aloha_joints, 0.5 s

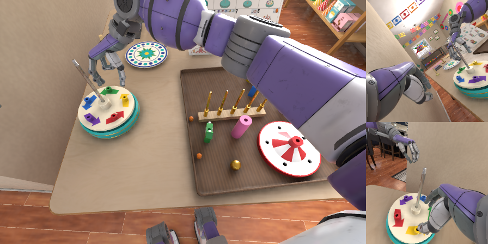R joints 108 12 -73 60 101 -65 -20, 577 87 867, -30 14 -94, 41 91 0, 54, tips 15 13 124, 23 81 126, 6 81 126, -10 40 66. L joints 95 94 -79 108 149 -16 -67, 519 362 909, 43 -24 -87, -76 42 -50, 10, tips 15 -34 125, 21 -60 126, 4 -59 125, -12 -60 122. Torso joints 342. Base. Head -18 59. Camera 174 -21 1205, 48 -16 -86, -31 -95 0
[1.663, 1.648, -1.386, 1.882, 2.597, -0.278, -1.172, 0.11, 0.015, -0.034, 0.125, 0.021, -0.060, 0.126, 0.004, -0.059, 0.125, -0.012, -0.060, 0.122, 1.877, 0.202, -1.275, 1.045, 1.760, -1.141, -0.345, 0.56, 0.015, 0.013, 0.124, 0.023, 0.081, 0.126, 0.006, 0.081, 0.126, -0.010, 0.040, 0.066, 0.342, 0.000, 0.000, 0.000, -0.318, 1.036]

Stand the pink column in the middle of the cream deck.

[1.663, 1.647, -1.388, 1.881, 2.598, -0.278, -1.174, 0.11, 0.015, -0.034, 0.124, 0.021, -0.060, 0.126, 0.004, -0.060, 0.125, -0.012, -0.061, 0.122, 1.792, 0.654, -1.255, 1.636, 1.730, -1.098, -0.140, 0.56, 0.015, 0.012, 0.124, 0.023, 0.082, 0.126, 0.006, 0.081, 0.126, -0.010, 0.040, 0.066, 0.342, 0.000, 0.000, 0.000, -0.318, 1.036]
